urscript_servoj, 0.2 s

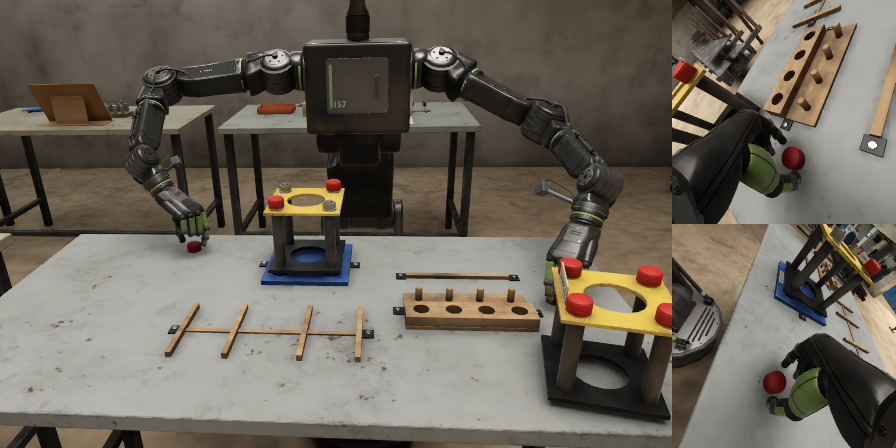R joints 56 84 -84 93 128 -51 -87, 362 -402 830, 1 0 -100, 31 95 1, 31, tips 15 15 125, 15 78 126, 6 44 74, -10 41 66, -21 39 60. L joints 56 51 -58 53 100 -54 -52, 583 408 828, 0 0 -100, -78 62 0, 29, tips 15 -16 124, 15 -76 125, 6 -44 74, -10 -41 66, -22 -39 59. Torso joints 432. Base. Camera 1504 53 1359, -92 -8 -39, -7 100 -3
servoj([0.9723, 1.4708, -1.4629, 1.6279, 2.2297, -0.8958, -1.5139]) # right
rq_move(174) # right
set_thumb([0.015, 0.015, 0.125]) # right
set_index([0.015, 0.078, 0.126]) # right
set_middle([0.006, 0.044, 0.074]) # right
set_ring([-0.010, 0.041, 0.066]) # right
set_little([-0.021, 0.039, 0.060]) # right
servoj([0.9703, 0.8918, -1.0197, 0.9312, 1.7428, -0.9438, -0.9082]) # left
rq_move(178) # left
set_thumb([0.015, -0.016, 0.124]) # left
set_index([0.015, -0.076, 0.125]) # left
set_middle([0.006, -0.044, 0.074]) # left
set_ring([-0.010, -0.041, 0.066]) # left
set_little([-0.022, -0.039, 0.059]) # left
set_torso([0.432])
set_base([0.000, 0.000, 0.0000])

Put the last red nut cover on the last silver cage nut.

servoj([0.9540, 1.4575, -1.4688, 1.6125, 2.2383, -0.8775, -1.5351]) # right
rq_move(191) # right
set_thumb([0.015, 0.019, 0.125]) # right
set_index([0.015, 0.071, 0.126]) # right
set_little([-0.021, 0.039, 0.059]) # right
servoj([0.9560, 0.8782, -1.0124, 0.9060, 1.7497, -0.9332, -0.9271]) # left
rq_move(194) # left
set_thumb([0.015, -0.019, 0.124]) # left
set_index([0.015, -0.071, 0.125]) # left
set_little([-0.021, -0.039, 0.059]) # left
set_base([0.000, 0.000, 0.0001])
